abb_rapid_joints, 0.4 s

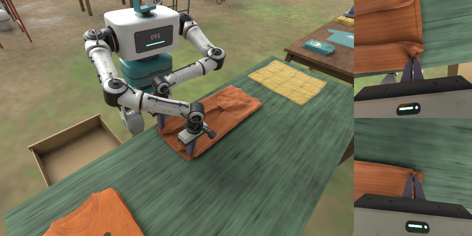R joints 80 13 -94 63 83 -80 -134, 552 -72 817, 0 0 -100, 10 -100 0, 6. L joints 79 -3 -100 92 79 -81 103, 335 -93 817, 1 0 -100, 10 -99 1, 5. Torso joints 359. Base. Camera 903 -439 1544, -55 44 -71, 58 81 4
T_ROB_R: MoveAbsJ [79.7,12.7,-93.5,63.1,83.3,-80.2,-134.4], vmax, fine, tool0;
T_ROB_R: g_MoveTo 5.7;
T_ROB_L: MoveAbsJ [79.4,-3.0,-99.7,92.5,78.6,-81.3,103.2], vmax, fine, tool0;
T_ROB_L: g_MoveTo 4.9;
Set_torso [359.3];
Set_base [0.0,0.0,0.0];

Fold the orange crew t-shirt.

T_ROB_R: MoveAbsJ [81.8,13.2,-92.0,64.9,84.4,-83.0,-133.6], vmax, fine, tool0;
T_ROB_R: g_MoveTo 6.9;
T_ROB_L: MoveAbsJ [81.8,-2.3,-96.8,94.6,81.0,-84.2,103.7], vmax, fine, tool0;
T_ROB_L: g_MoveTo 0.0;
Set_base [-0.1,0.0,0.0];
